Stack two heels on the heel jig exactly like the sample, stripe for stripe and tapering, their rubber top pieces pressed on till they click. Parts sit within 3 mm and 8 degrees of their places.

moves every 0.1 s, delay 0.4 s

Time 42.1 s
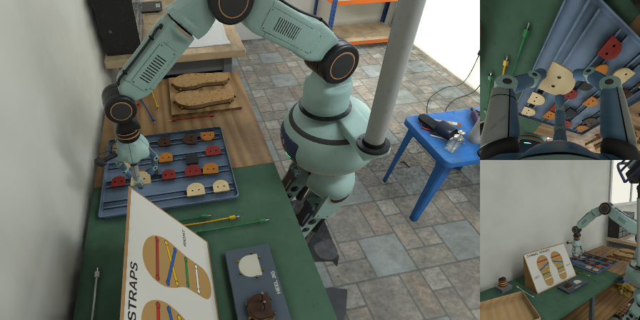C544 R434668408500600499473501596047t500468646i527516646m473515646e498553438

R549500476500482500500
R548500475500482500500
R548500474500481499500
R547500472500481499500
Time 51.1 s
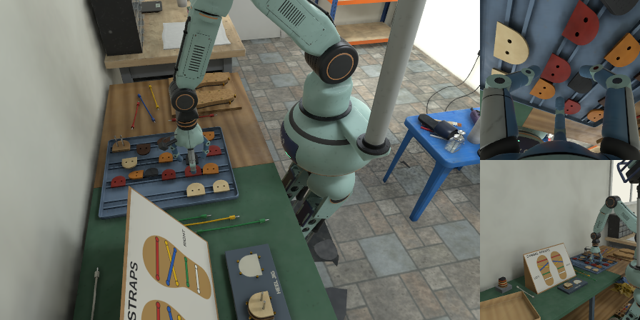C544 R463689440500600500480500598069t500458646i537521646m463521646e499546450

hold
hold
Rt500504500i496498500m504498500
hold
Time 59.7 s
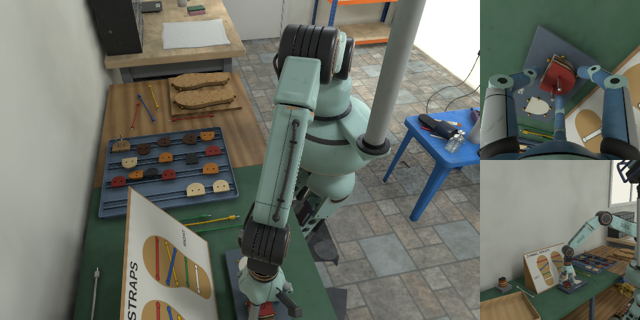C544 R513687325500600499402500480062t500461646i534520646m466520646e533569389

R500477500
R500471501
R499473503500501499500
R498480508501503499500t500495500i504502500m496502500
R494487520501507500500
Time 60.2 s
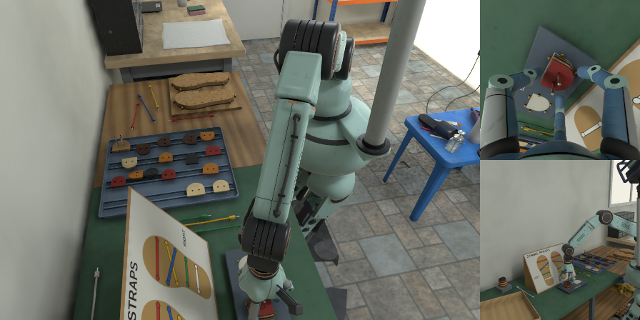C544 R513681324500600499402500480062t500461646i534520646m466519647e534565391

R490492532500512500500
R487496543500517500500
R485499549501519500500
R484501553501520500500
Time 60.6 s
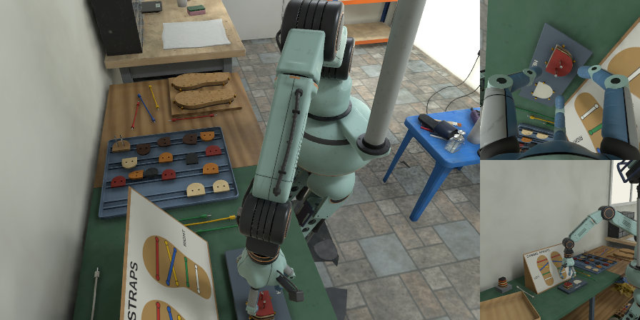C544 R511672331500600499401500488069t500457646i537521646m463521647e534557396

R484501554501521500500
R484501554500521500500
R484501554500520499500
R484501554501520499500
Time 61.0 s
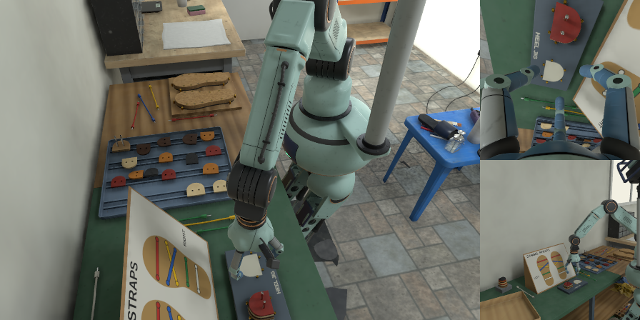C544 R505671352500600499401500516071t500456646i537522646m463521647e530547407

R484501554502521500500
R484501553501520500500
R484501553501520500500
R484501554501521500500
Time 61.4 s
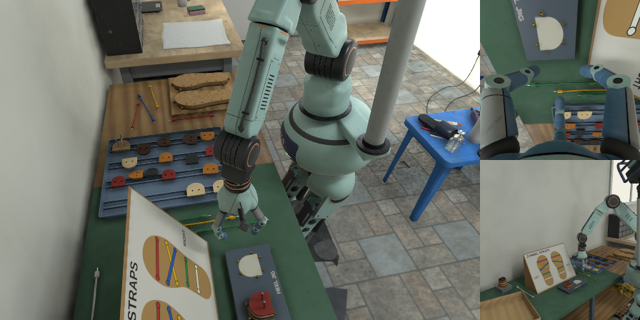C544 R498672376501600499411501546071t500456646i538522646m463521647e526540419

R484501554501520500500
R484501553501520500500
R484501553501521500500
R484501553501520500500
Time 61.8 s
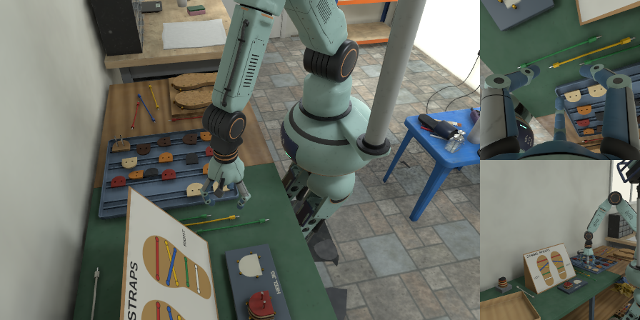C544 R492672396500600499427501568071t500456646i538522646m463521647e522535430

R483502554501520501500
R484504552501520501500
R485508549501519500500
R489516537501514500500
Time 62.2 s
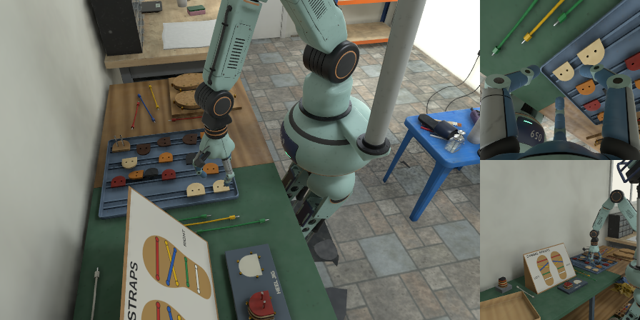C544 R484673422501600499454501589071t500456646i538522646m463521647e518532442

R492522524501509500500
R496521511
R498515503
R500508500501500501500
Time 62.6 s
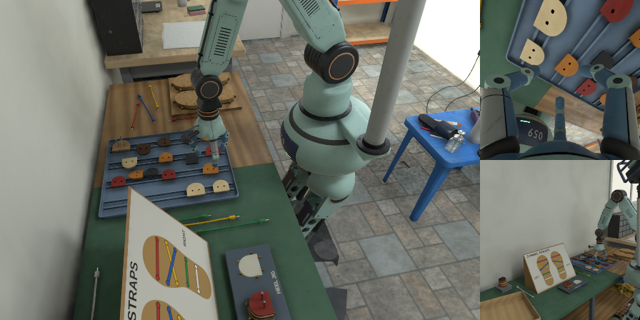C544 R478678441500600499478501597071t500456646i538522646m463521647e512534451

hold
hold
hold
hold
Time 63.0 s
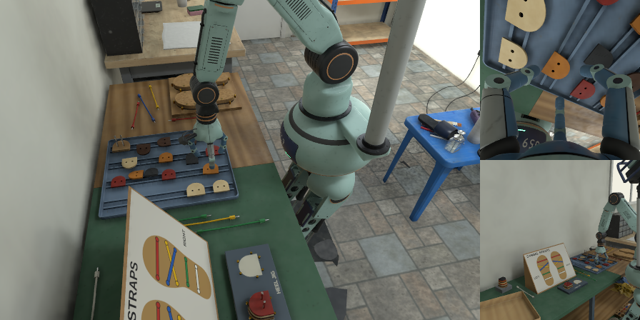C544 R477683442500600500480500598071t500456646i538522646m463521647e507539451

R500506500
R500512500
R500518500500501500500
R500520500
R500518500
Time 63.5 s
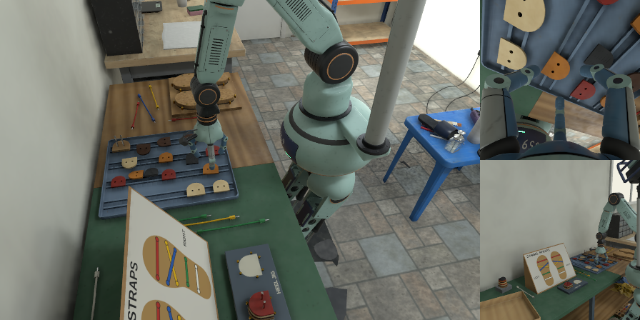C544 R477684442500600500480500598071t500456646i538522646m463521647e506539451

R500513500
hold
hold
R500500500
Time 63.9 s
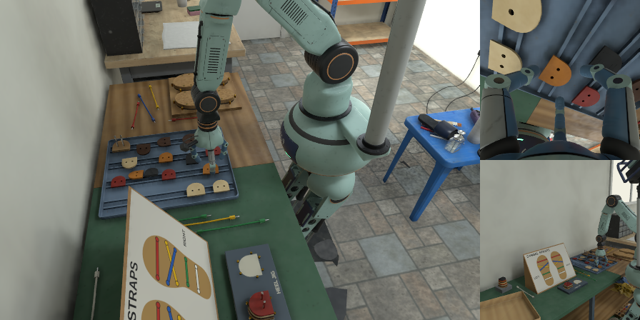C544 R478691442500600500481500598071t500456646i538522646m463521647e500545449

Rt500505500i496498500m505498500
hold
Ri496498500m505498500
Rt500504500i496498500m505497500
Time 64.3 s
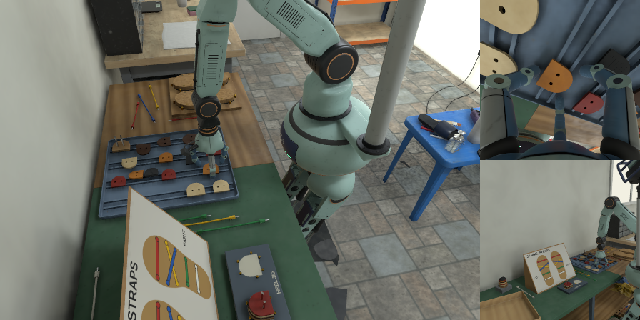C544 R478694442500600500480500598071t500456646i538522646m463521647e499546449

Rt500504500i496498500m504497500
Rt500504500i496498500m504497500
Rt500504500i496498500m505497500
Rt500504500i496498500m505497500
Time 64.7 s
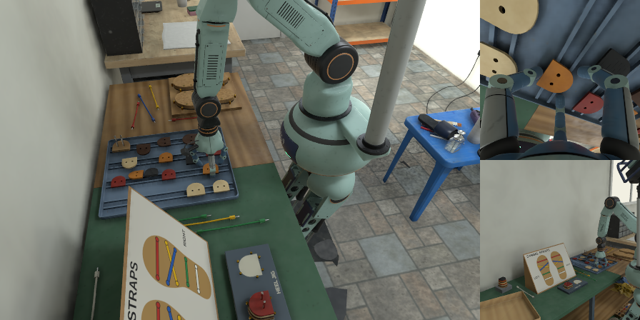C544 R478694442500600500480500598060t500462646i533519646m468519647e499547449

Rt500504500i496498500m505497500
Rt500499500i501500500m502499500
Rt500506498i492495497m510495496
Rt500514495i482489492m518489491
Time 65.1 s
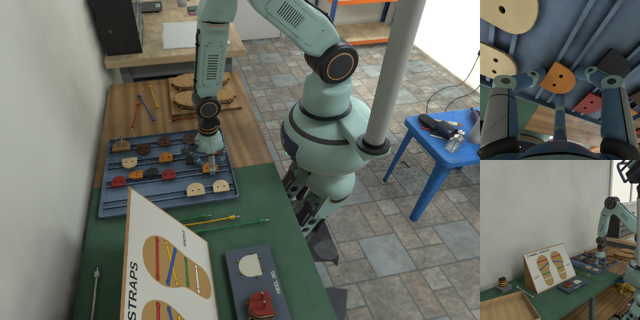C544 R478694442500600500480500598049t500467646i529517646m473515647e499547449

Rt500520492i475486488m524486487
Ri476487489m523487488
Rt500519493m522487489
hold
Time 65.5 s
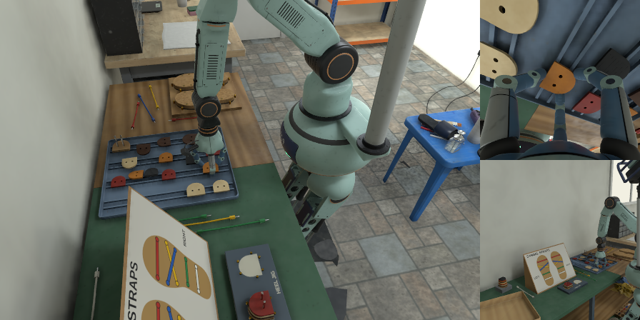C544 R478694442500600500480500598045t500468646i528516646m476514646e499547449

hold
R500495500
R500488500
R500480500
R500472500
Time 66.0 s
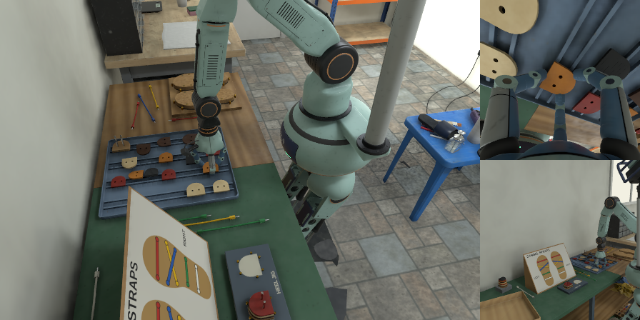C544 R478694442500600500480500598044t500469645i527516645m476514646e499547449

R501462497500499499500
R503455493500497499500
R506461482500493500500
R509470471500488500500
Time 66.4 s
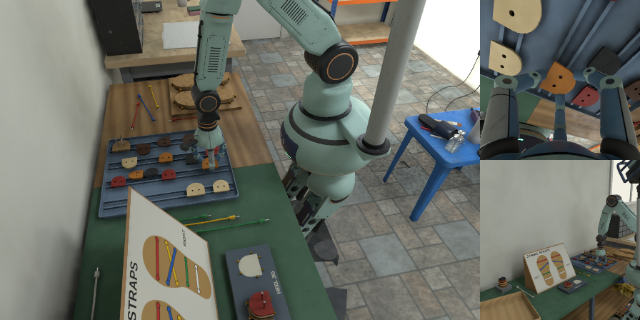C544 R477683442500600500480500598044t500469645i527516645m476514646e505540451

R512482459500484499500
R514493451500481499500
R515498447499479499500
R516500447499479499500
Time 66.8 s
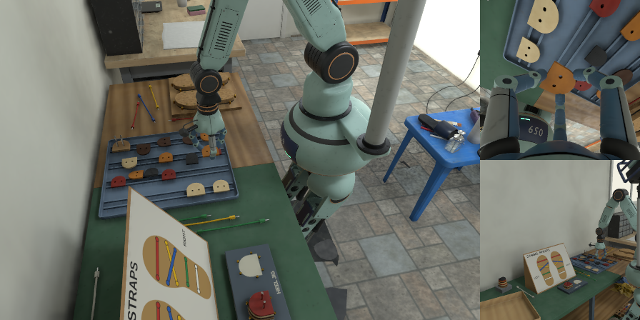C544 R480669435499600500470500595044t500469645i527516645m476514646e519529451

R516500448499479500500
R515501447499479500500
R516501447499479499500
R516501447499479499500
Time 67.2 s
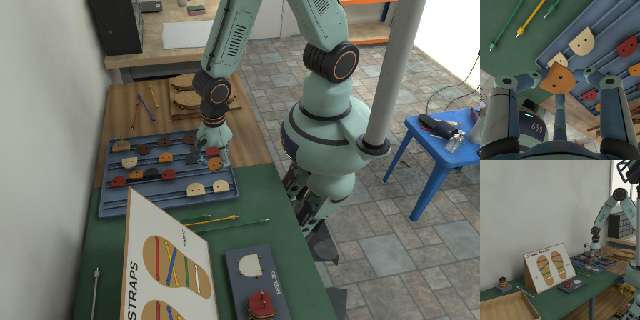C544 R487667410500600500440500580044t500469645i527516645m476514646e523530441

R516500447499479500500
R516500446499479500500
R516500447498479499500i477486490m522486489
R515501448498479499500
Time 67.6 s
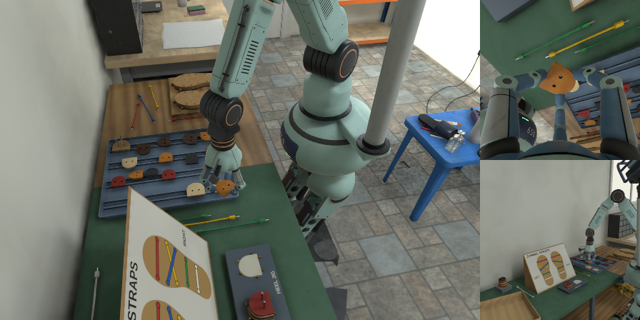C544 R493667390500600500420500561044t500469645i527516645m476514646e526533430

R515500447499479500500
R516500447499479500500
R516500447499479500500
R515501448499480500500
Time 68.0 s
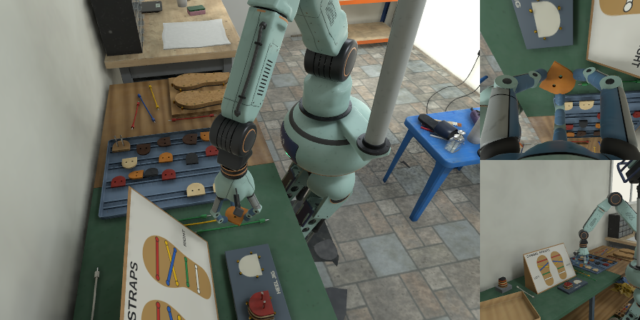C544 R501667364501600499404501529044t500469645i527516646m476514646e529539418

R515501449499480500500
R514502451499481500500
R512506460499484500500
R509509471499488500500
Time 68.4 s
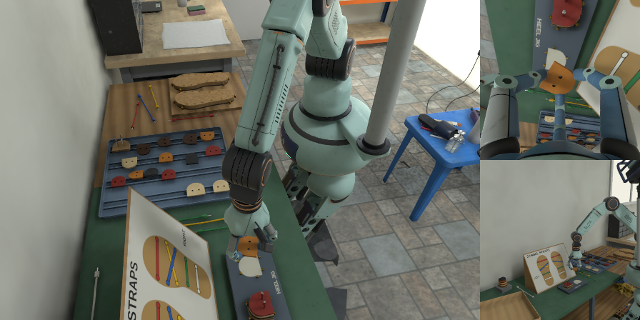C544 R507667344501600500400501502044t500469645i527516646m476514646e532547406

R505511483499493500500
R501511494
R500507500
R500503501
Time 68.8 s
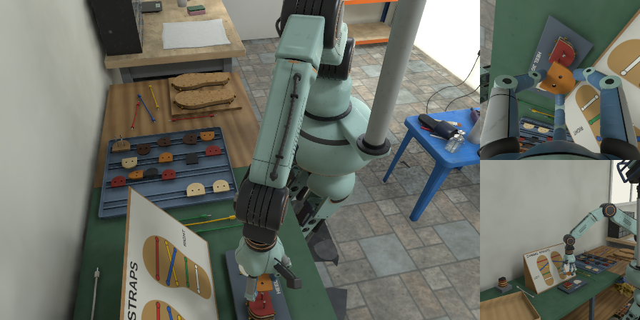C544 R513669327501600500403501477044t500469645i527516646m476514646e535557396

R499500500499500500500
hold
R500500500
hold
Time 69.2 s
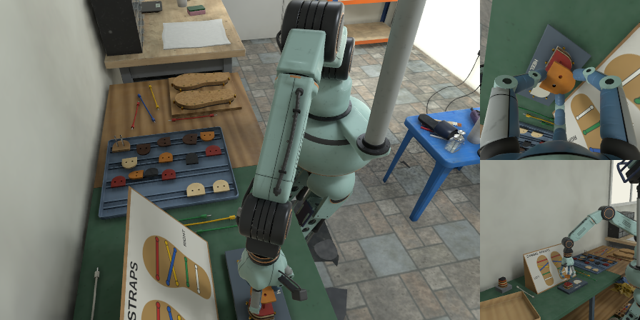C544 R513672325501600499403501475044t500469645i527516646m476514646e535560394

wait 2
R500504500500501500500
R500508500500501499500
R500512500500501499500
R500512500
R500511500i478485489m521486489
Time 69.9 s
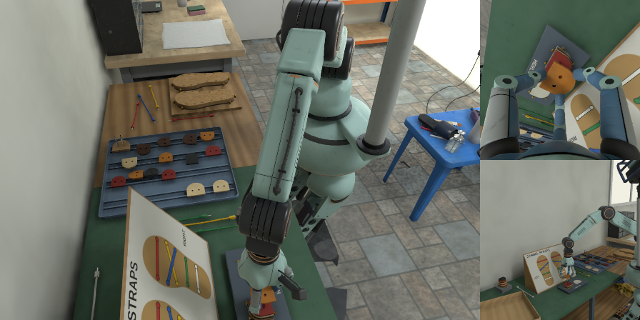C544 R513672325501600498403501475044t500469645i527516646m476514646e534560394

R500508500
R500508500
R500509500
R500513500
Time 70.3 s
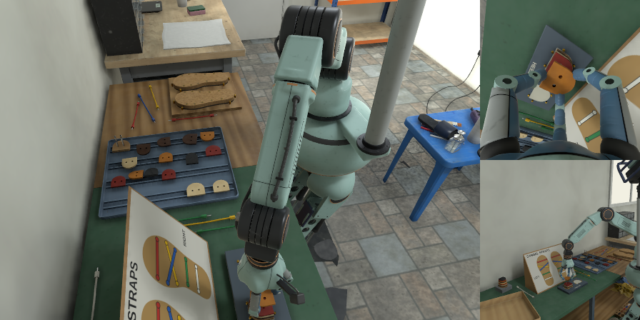C544 R513677325502600498403502477044t500469645i527516646m476514646e534563393

R500515500
R500513500
R500508500t500515495i483489493m516489493
Rt500505499i494496498m506496498
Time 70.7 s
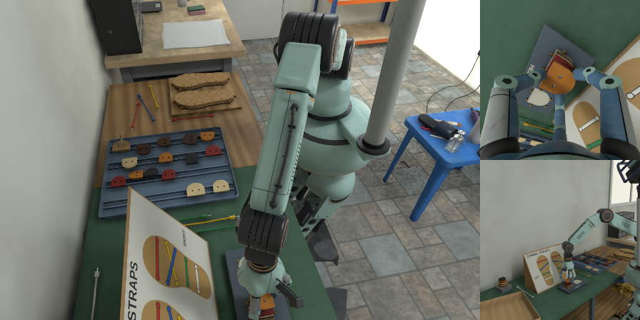C544 R513682325502600498403502477044t500468646i527515646m476514646e533565391

R500501500t500499500i501500500m499500500
Rt500497500i503502500m497502500
Rt500496500i504502500m496502500
Rm497502500
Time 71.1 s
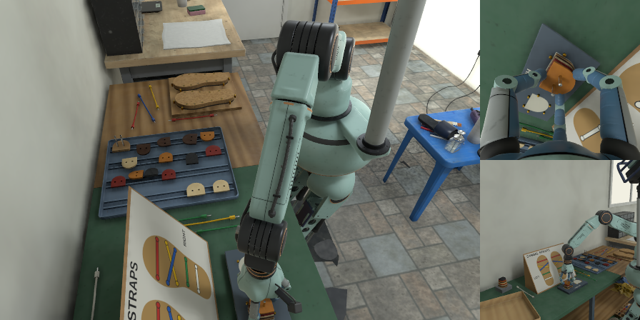C544 R513686325502600498403502477045t500468646i527515646m476514646e533568390

Ri502501500m495503500
Rt500499500i501501500
Rt500499500i501501500m496502500
Ri501501501
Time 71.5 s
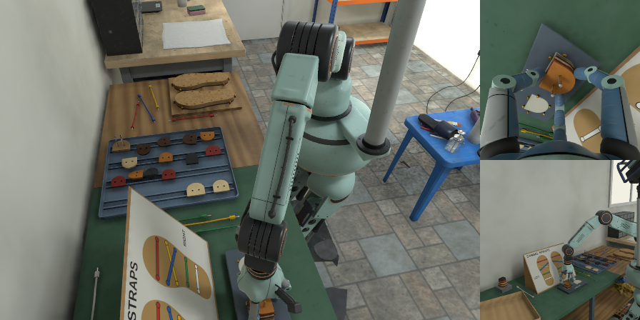C544 R513686325502600498403502477053t500464646i531517646m472516646e533568390

hold
Rm499501500
Rt500499501
R500499500
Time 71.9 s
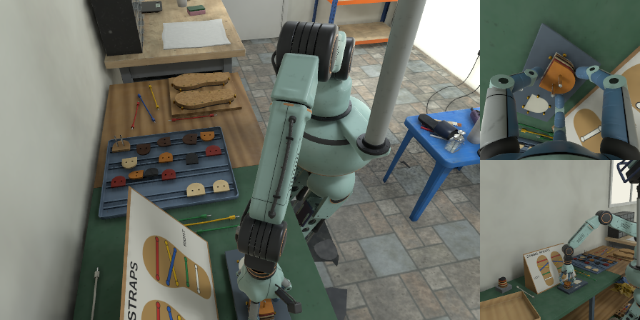C544 R513686325502600498403502477060t500462646i533519647m467519646e533568390

R500494500
R500486500
R500474500
R500465501t500499500i502501500m499501501
R500463504500499500500
R498466509500497500500
R495477517501495500500
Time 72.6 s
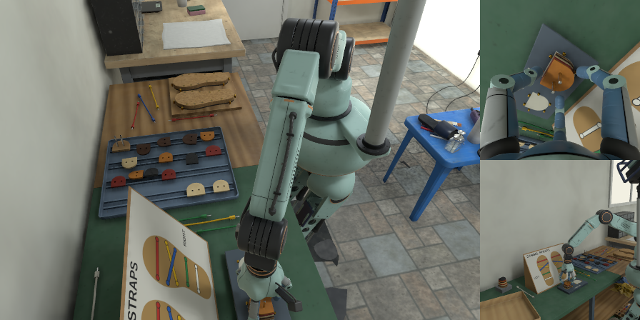C544 R513680325502600498403501477061t500461647i533519647m466519646e533564392

R492491525501493501500
R486498533501490501500
R478499541501487501500
R472500545501485500500
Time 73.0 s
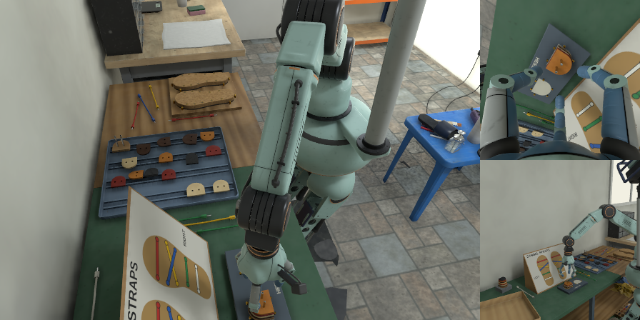C544 R512666328502600498404501474063t500461647i535520647m465520647e534554398

R469500545501484500500
R466500544501484501500
R465500544501485501500
R464500543501485501500
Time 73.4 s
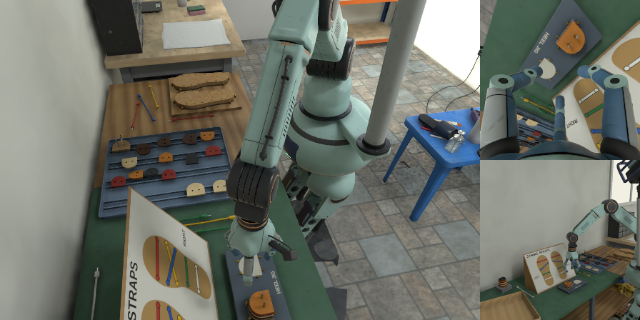C544 R505665343501600499409500458064t500461647i535520647m465520647e530546407

R463500542501484500500
R462500541500484500500
R463500540500485501500
R462500540501485501500
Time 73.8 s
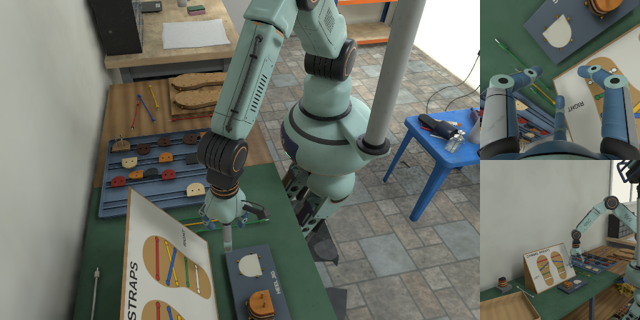C544 R490665362500600499421500438064t500461647i535520647m465520647e524542417

R461500540501485501500
R461500540501485500500
R461500540501485500500
R460501540500484501500
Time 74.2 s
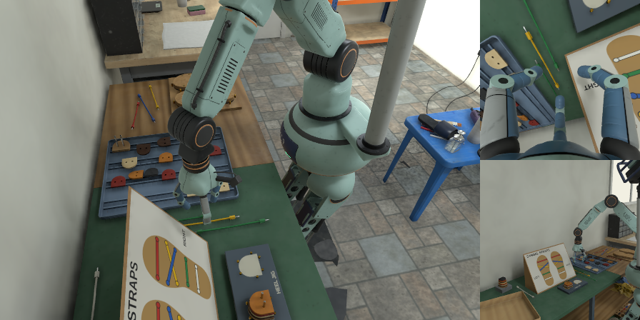C544 R474665380500600499438499421064t500461647i535520647m465520647e516541426

R460500539500484501500
R461500539501485501500
R461500540501485501500
R461500539501485500500
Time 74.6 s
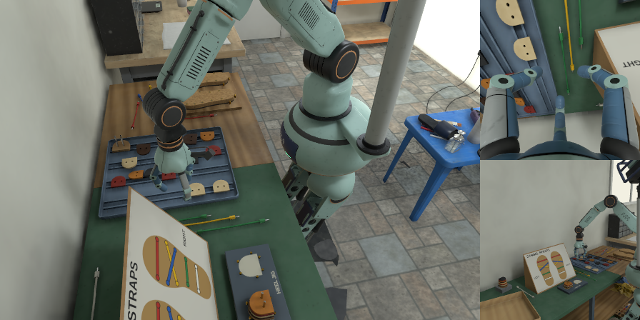C544 R456665398501600500458500409064t500461647i535520647m465520647e508543435

R461500539500485500500
R460501540500485501500
R460501539500485501500
R461501538501485501500
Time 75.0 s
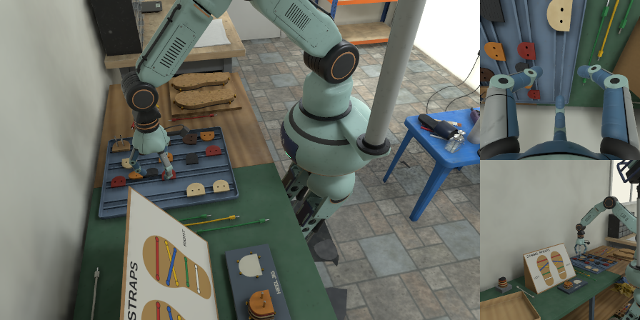C544 R440665415501600500480500402064t500461647i535520647m465520647e500548443

R462505538501485501500
R467515534500487501500
R474525526500490501500
R484531516501494501500
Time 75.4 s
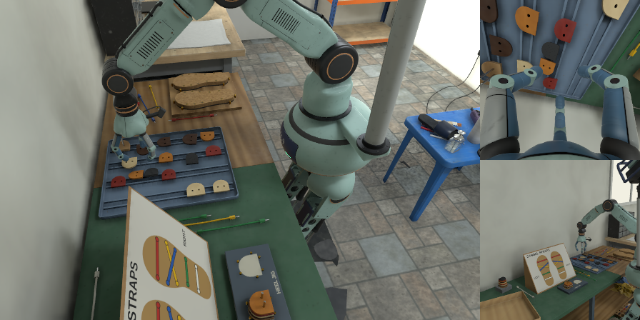C544 R422666432501600499502499400064t500461647i535520647m465520647e491556451

R492533507501497501500
R497526502500499501500
R500517501
R500508500
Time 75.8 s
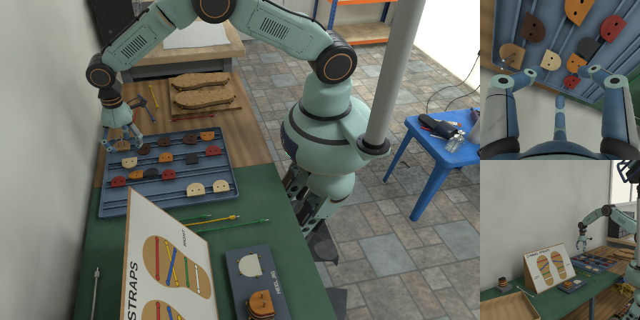C544 R409673445501600500520499402064t500461647i535520647m465520647e483568456

R500503500500500500500
hold
hold
hold
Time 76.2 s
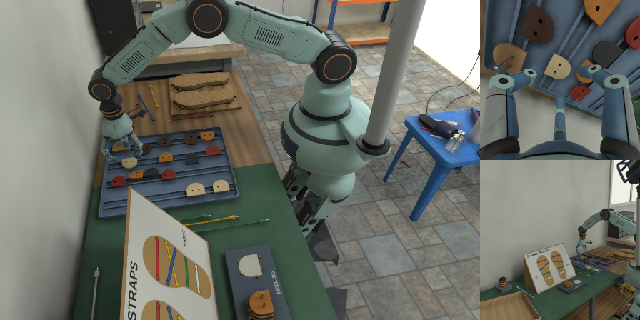C544 R408683446500600500522500402064t500461647i535520647m465520647e481573456

R500506499
R500512498
R500519498
R499521499500499500500
R500518500
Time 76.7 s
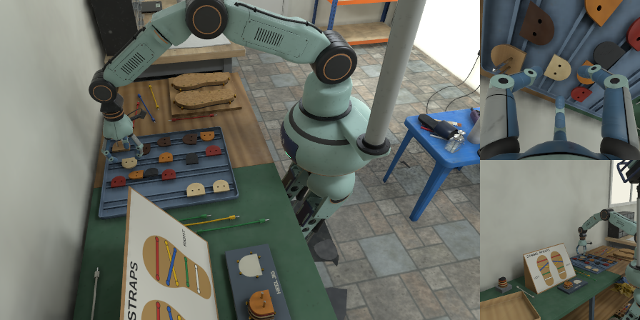C544 R408683446500600500522500402064t500461647i535520647m465520647e480574456

R500513500
R500506500
R500502500
hold
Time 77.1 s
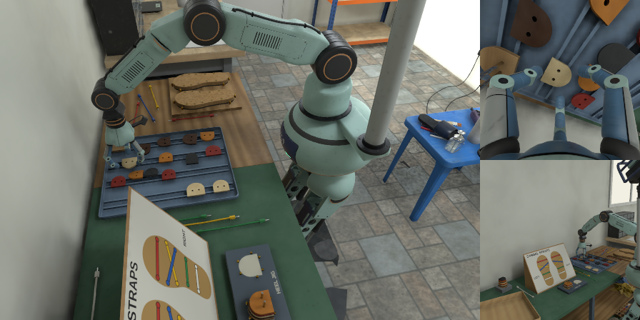C544 R408691446500600500523500403064t500461647i535520647m465520647e479579456

Rt500506500i495498500m505497500
hold
Rt500506500i495497500m505497500
Rt500506500i495497500m505497500
Rt500506500i495497500m505497500
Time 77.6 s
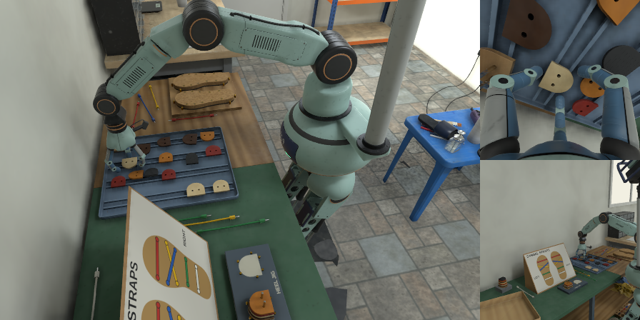C544 R408694446500600500523500403061t500462647i534519647m466519647e478581456

Rt500506500i495497500m505497500
Rt500502499i498499499m502499499
Rt500509497i489494496m511494496
Rt500517493i480488491m520489491
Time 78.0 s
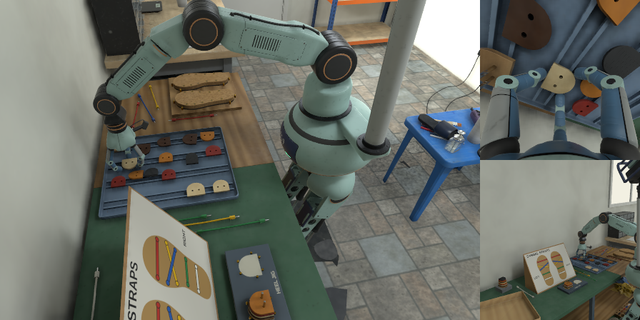C544 R408694446500600500523500403048t500469647i528517647m472516647e478580456

Rt500522491i475485488m525485487
hold
hold
R500495500m524486488
